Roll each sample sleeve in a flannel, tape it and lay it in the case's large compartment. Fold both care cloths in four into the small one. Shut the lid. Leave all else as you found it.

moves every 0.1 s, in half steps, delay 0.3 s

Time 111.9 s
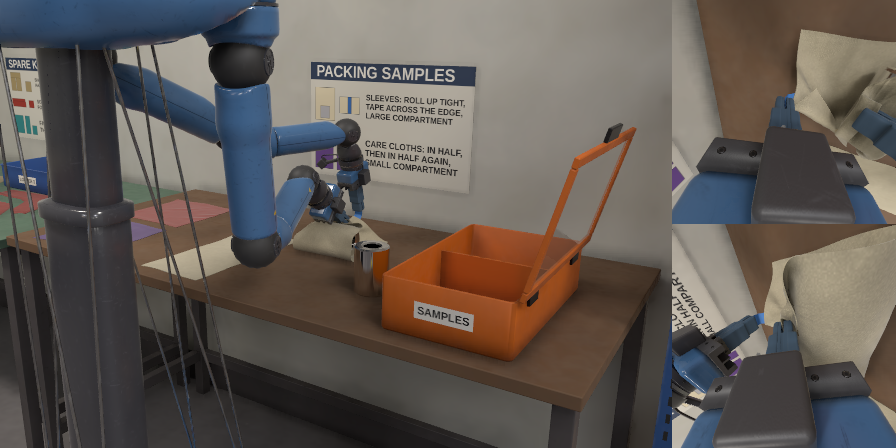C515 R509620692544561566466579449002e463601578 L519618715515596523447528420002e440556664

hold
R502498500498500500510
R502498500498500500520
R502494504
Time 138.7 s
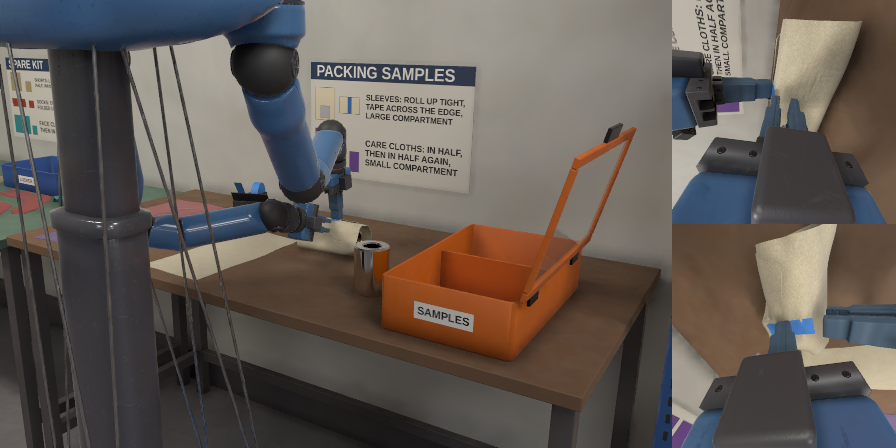C515 R504619695507599510445513418000e485576612 L497621683552533579482594472014e391602612

hold
hold
L504482502500500498494
L506466504502500498486
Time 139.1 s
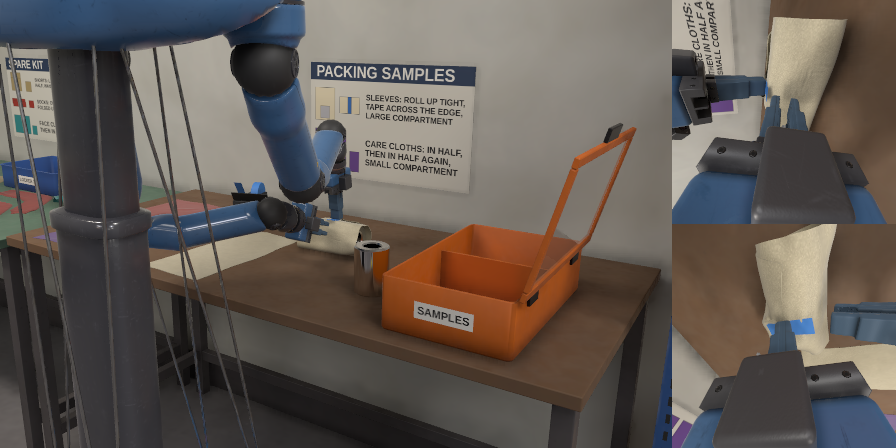C515 R504619695507599510445513418000e485576612 L495622681551537577479593469014e390602612

L509464511506500496500
L513470519506500496500
L518484527506500496500
L520500529504500496500
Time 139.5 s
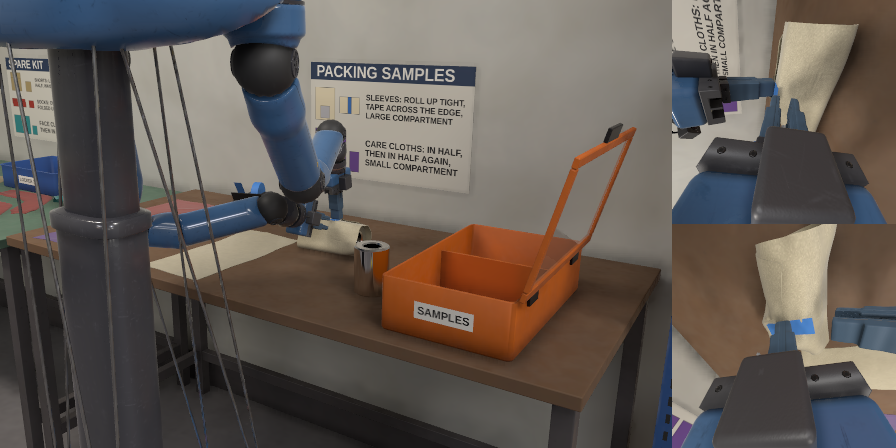C515 R504619695507599510445513418000e485576612 L496618682552536578480593470014e390602612

L517512523502500498500
L511516515
L503514508
L502510504
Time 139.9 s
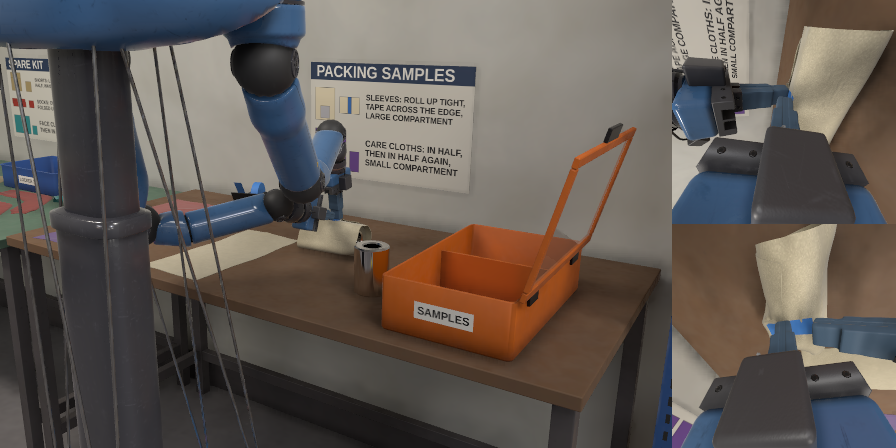C515 R504619695507599510445513418000e485576612 L500615687553531579483595474000e394601613

L500508500498500502500
L498506496
L496506494496500502500
L494506494496500504500
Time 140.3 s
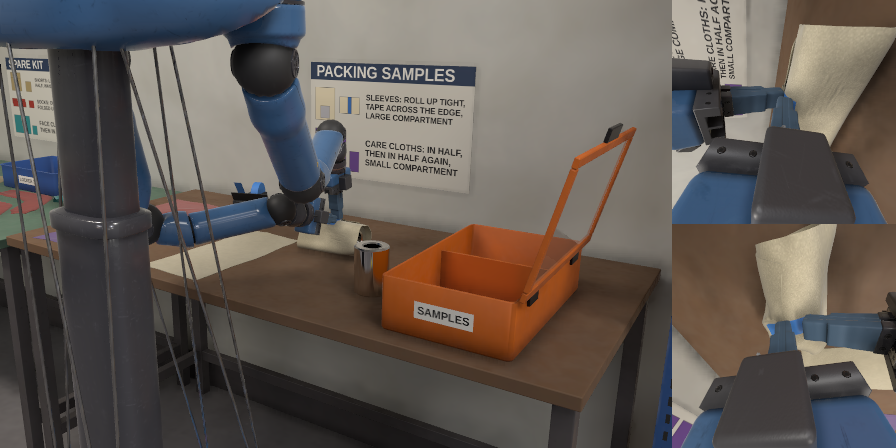C515 R504619695507599510445513418000e485576612 L501618689552531579483595474000e396601614

L493498492
L489490485498500502500
L476480470496500502500
L464476462494500504500
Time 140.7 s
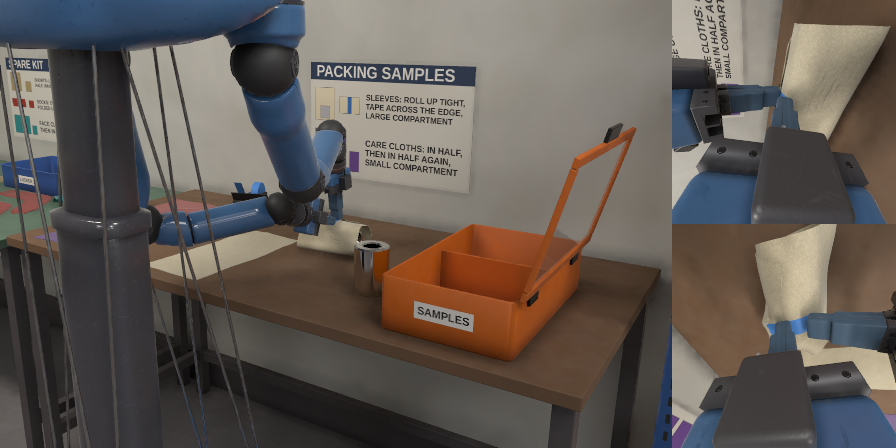C515 R504619695507599510445512418000e485576612 L500619687552534578481594472000e395601614

L476484472
L493494492
hold
hold
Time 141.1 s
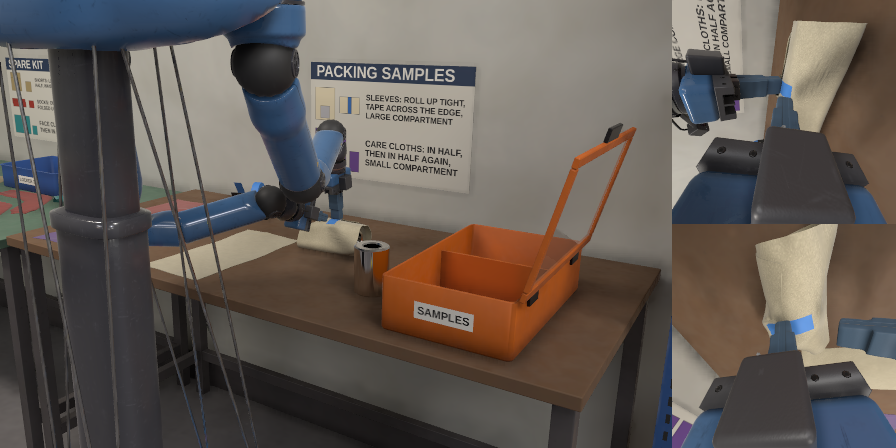C515 R504619695507599510445513418000e485576612 L494615681551537577479593469000e389602612

hold
hold
R500494498 L470488496492500503500
R500480498500500500530 L440476492485500509500
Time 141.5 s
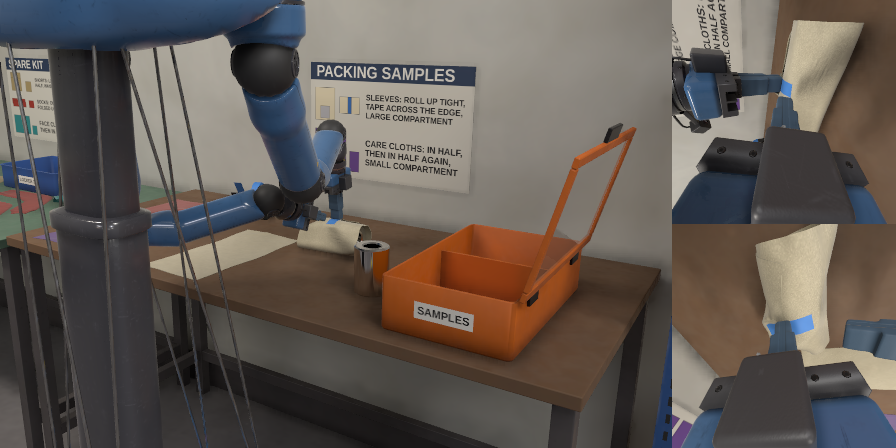C515 R504619695507599510445513418000e485576612 L494614681551538577479593469000e388602611

R499472490 L428472493483500511500
R499474480500500500540 L426472495483500511500
R501482478500500500540 L424472499485500511500
R503490480500500500540 L422472501485500511510
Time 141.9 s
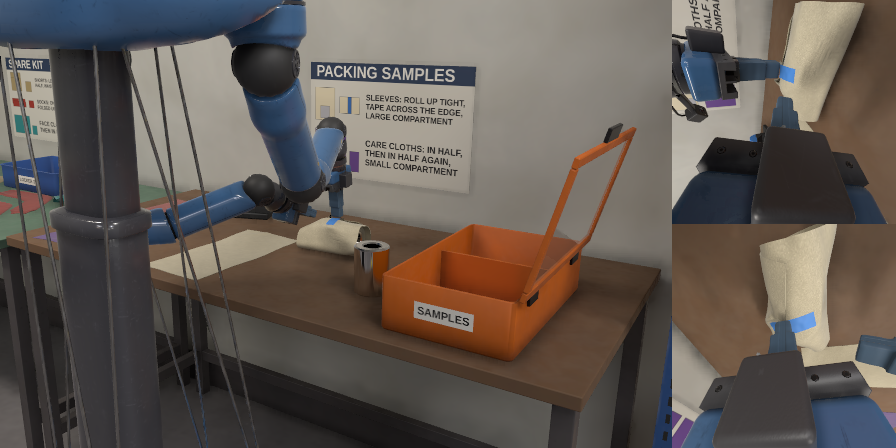C515 R504617695507599510445512418000e485576612 L486611680549545574475589462000e384602610

R505498484498500500540 L422472505483500511500
R505502486498500502540 L419472509483498511520
R503506488498500502540 L413472513483498511500
R503510488498500500540 L411470514483500511530
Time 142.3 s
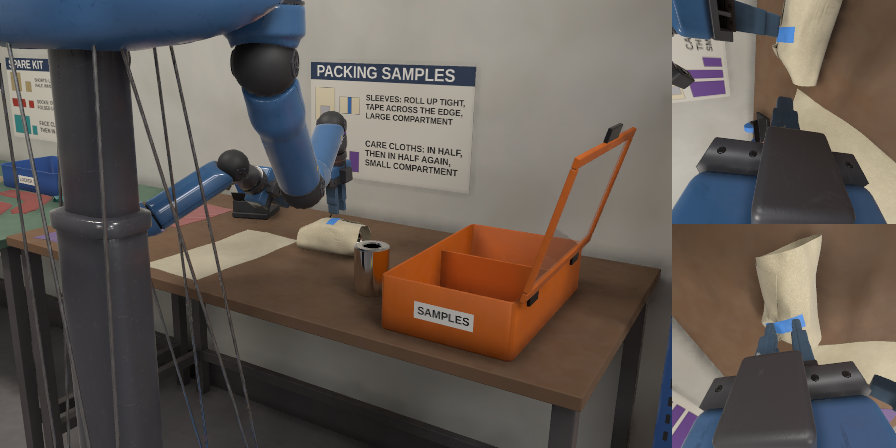C515 R505613690507599510445513418031e485578610 L469605679546558568468582452000e377602607

R503508492498500500528 L409470518485500513500
R500502498 L413472519485498511500
L447482513492498507500
L482494507
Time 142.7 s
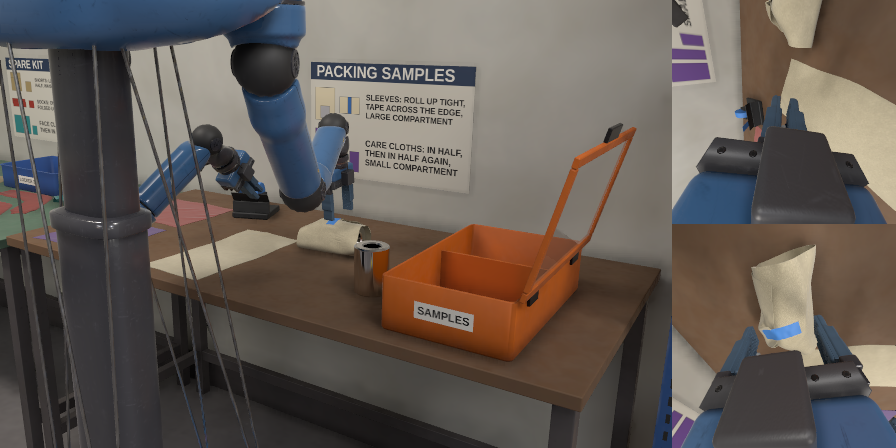C515 R506615688506599509445511417088e485580608 L449598682540570559462572442019e375602603

hold
hold
R506534498498496502500
R512566499498492502500
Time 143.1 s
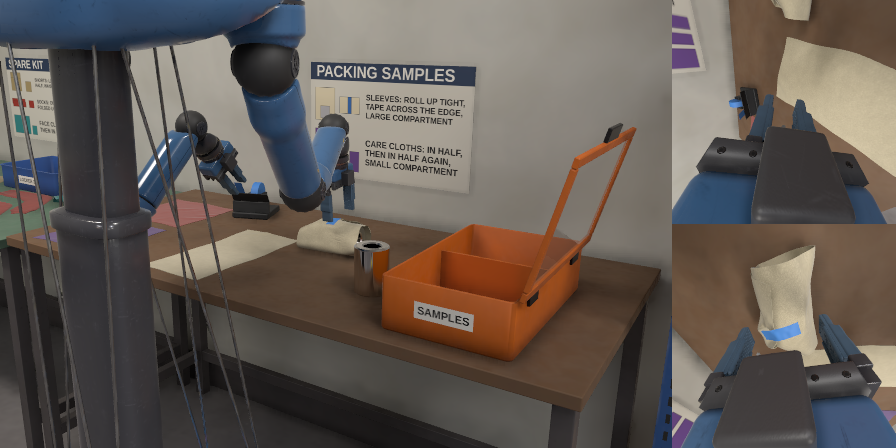C515 R506615688506599509445511417094e485580608 L440595684537574556459567438030e378602604

R512570499
R508558501
R502550502500500500500
R500542502
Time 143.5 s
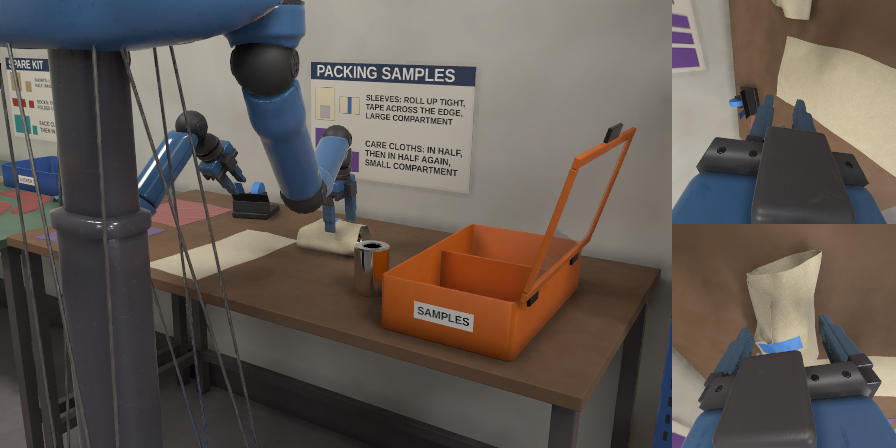C515 R507624688505600508448509415094e486580607 L440595684537574556459567438030e378602604

R500524502
hold
hold
R500500498500500500490
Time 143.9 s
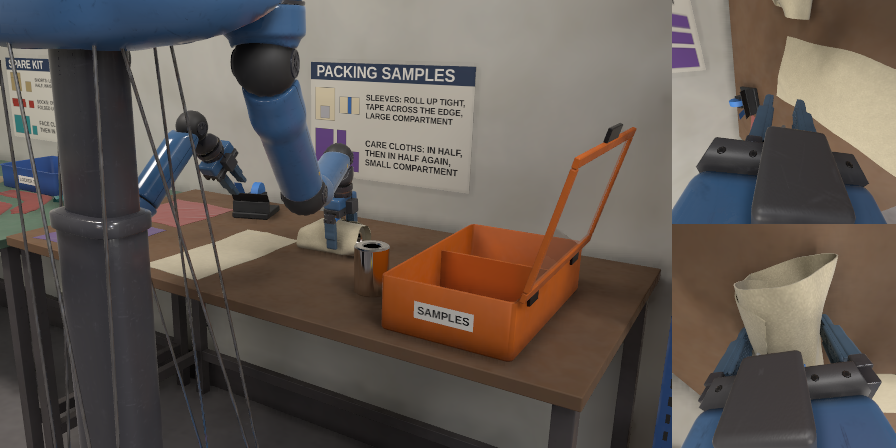C515 R508635688505600507448509415094e486581606 L440595684537574556459567438030e378602604

R500500498500500500490
R500498500500500500490
hold
hold
hold
